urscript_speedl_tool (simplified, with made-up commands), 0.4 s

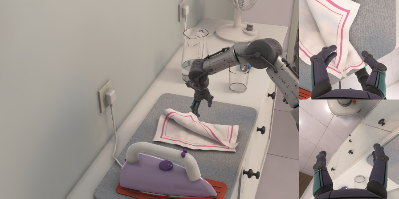R 475 826 1285, 0 100 0, -92 0 -40, 83, tips 0 -50 96, 8 49 97, -8 49 97. L 149 849 1263, 12 97 19, 80 -21 56, 46, tips 0 29 96, 8 -28 97, -8 -28 97. Camera 1760, -2 54 84, 100 4 0

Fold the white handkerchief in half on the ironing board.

right: speedl(in_tool([0.000, 0.000, 0.000, 0.00, 0.00, 0.00]), a=5)
right: rq_move(0)
right: set_thumb([0.000, 0.000, 0.000])
right: set_index([0.000, 0.000, 0.000])
right: set_middle([0.000, 0.000, 0.000])
left: speedl(in_tool([0.108, -0.001, 0.048, 0.38, -0.19, 0.53]), a=5)
left: rq_move(113)
left: set_thumb([0.000, 0.000, 0.000])
left: set_index([0.000, 0.000, 0.000])
left: set_middle([0.000, 0.000, 0.000])
